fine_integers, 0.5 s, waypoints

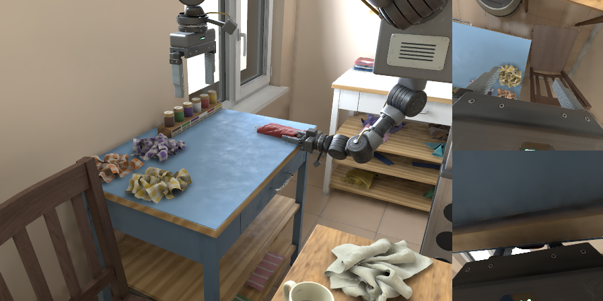R 481 -212 774, 100 -5 0, 5 100 -4, 52. L 468 427 1137, 0 0 -100, 0 100 0, 110. Base. Camera -41 1144 1385, 46 -78 -43, -86 -51 -1
48083,-21218,77355,129,15714,-708,5235,46780,42654,113705,3,31415,-7,11000,0,0,0

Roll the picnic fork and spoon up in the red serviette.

48082,-21218,77354,123,15706,-706,4600,46781,42659,113703,3,31414,-4,11000,-4,0,3
